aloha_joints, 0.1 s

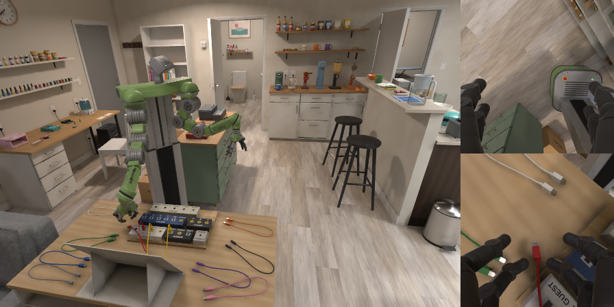R joints 29 29 39 18 45 -149 -62, 436 -468 873, -52 0 -86, -1 100 0, 66, tips 18 -41 147, 18 41 147, -18 20 146, -18 -20 147. L joints 34 -40 95 62 71 -160 127, 362 385 982, 0 0 -100, 0 -100 0, 126, tips 18 74 147, 18 -74 147, -18 -74 147, -18 74 147. Torso joints 736. Base. Camera 1707 -677 1775, -73 54 -43, 61 79 -4
[0.590, -0.706, 1.665, 1.086, 1.238, -2.799, 2.218, 1.00, 0.018, 0.074, 0.147, 0.018, -0.074, 0.147, -0.018, -0.074, 0.147, -0.018, 0.074, 0.147, 0.509, 0.512, 0.675, 0.317, 0.780, -2.593, -1.074, 0.53, 0.018, -0.041, 0.147, 0.018, 0.041, 0.147, -0.018, 0.020, 0.146, -0.018, -0.020, 0.147, 0.736, 0.000, 0.000, 0.000]

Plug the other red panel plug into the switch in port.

[0.590, -0.706, 1.665, 1.086, 1.238, -2.799, 2.218, 1.00, 0.018, 0.074, 0.147, 0.018, -0.074, 0.147, -0.018, -0.074, 0.147, -0.018, 0.074, 0.147, 0.517, 0.483, 0.629, 0.395, 0.744, -2.519, -1.135, 0.53, 0.018, -0.041, 0.147, 0.018, 0.042, 0.147, -0.018, 0.020, 0.146, -0.018, -0.020, 0.147, 0.736, 0.000, 0.000, 0.000]
